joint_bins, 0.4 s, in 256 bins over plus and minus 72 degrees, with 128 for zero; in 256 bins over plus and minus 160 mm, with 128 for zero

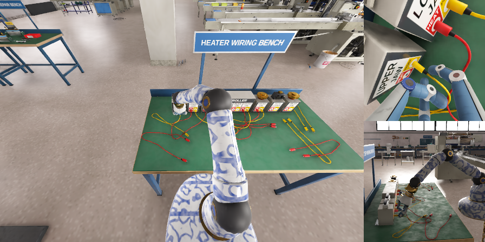R joints -4 50 22 82 -49 33 -128, 693 164 49, 45 -1 -89, -89 -2 -45, 26, tips 0 28 100, 15 9 147, -15 9 146. Torso joints 539. Base. Head 0 49. Camera 19 151 711, 66 0 -75, 0 -100 0

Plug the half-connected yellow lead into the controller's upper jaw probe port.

129 118 129 139 129 128 131 45 128 128 130 128 128 128 128 128 128 128 128 128 128 128 128
